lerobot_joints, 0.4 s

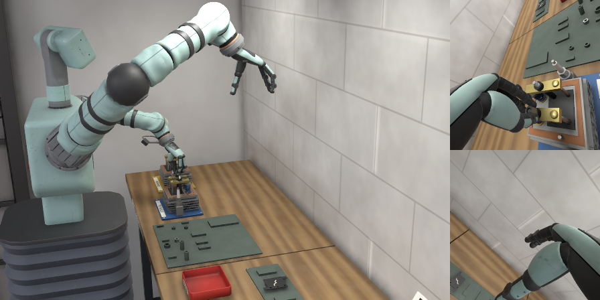R joints 130 79 -96 89 -106 95 -172, 484 -284 1464, 0 0 -100, 100 0 0, 81, tips 13 -10 103, 18 89 104, 3 90 105. L joints 3 81 -19 106 112 -53 -24, 377 392 1021, 0 1 -100, -69 72 1, 5, tips 14 -31 104, 21 -49 106, 4 -47 105. Torso joints 404. Base. Camera 86 -1639 1756, 22 93 -30, 97 -24 -3
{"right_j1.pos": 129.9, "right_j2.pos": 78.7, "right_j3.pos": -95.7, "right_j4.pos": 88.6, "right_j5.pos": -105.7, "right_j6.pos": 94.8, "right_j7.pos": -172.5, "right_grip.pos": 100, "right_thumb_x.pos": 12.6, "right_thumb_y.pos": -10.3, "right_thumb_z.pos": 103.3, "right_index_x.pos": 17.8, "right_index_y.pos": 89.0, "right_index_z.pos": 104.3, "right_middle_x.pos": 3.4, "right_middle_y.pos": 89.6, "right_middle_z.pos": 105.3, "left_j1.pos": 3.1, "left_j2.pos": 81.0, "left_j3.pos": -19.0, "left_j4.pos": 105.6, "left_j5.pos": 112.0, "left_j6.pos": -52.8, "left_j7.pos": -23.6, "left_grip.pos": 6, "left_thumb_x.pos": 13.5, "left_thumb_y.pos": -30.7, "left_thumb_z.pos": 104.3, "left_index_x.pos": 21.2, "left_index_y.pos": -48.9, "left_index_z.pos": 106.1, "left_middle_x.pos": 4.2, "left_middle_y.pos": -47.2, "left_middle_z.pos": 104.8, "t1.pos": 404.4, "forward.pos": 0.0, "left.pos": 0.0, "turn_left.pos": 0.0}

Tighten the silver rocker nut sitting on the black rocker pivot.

{"right_j1.pos": 130.0, "right_j2.pos": 79.0, "right_j3.pos": -95.7, "right_j4.pos": 88.8, "right_j5.pos": -105.7, "right_j6.pos": 94.8, "right_j7.pos": -172.5, "right_grip.pos": 100, "right_thumb_x.pos": 12.6, "right_thumb_y.pos": -10.3, "right_thumb_z.pos": 103.3, "right_index_x.pos": 17.8, "right_index_y.pos": 89.0, "right_index_z.pos": 104.3, "right_middle_x.pos": 3.4, "right_middle_y.pos": 89.6, "right_middle_z.pos": 105.3, "left_j1.pos": 23.2, "left_j2.pos": 70.8, "left_j3.pos": -27.8, "left_j4.pos": 85.7, "left_j5.pos": 141.7, "left_j6.pos": -99.8, "left_j7.pos": -60.2, "left_grip.pos": 0, "left_thumb_x.pos": 14.3, "left_thumb_y.pos": -46.4, "left_thumb_z.pos": 98.4, "left_index_x.pos": 18.1, "left_index_y.pos": -37.3, "left_index_z.pos": 101.8, "left_middle_x.pos": 4.3, "left_middle_y.pos": -40.0, "left_middle_z.pos": 101.1, "t1.pos": 404.5, "forward.pos": 0.0, "left.pos": 0.1, "turn_left.pos": 0.0}
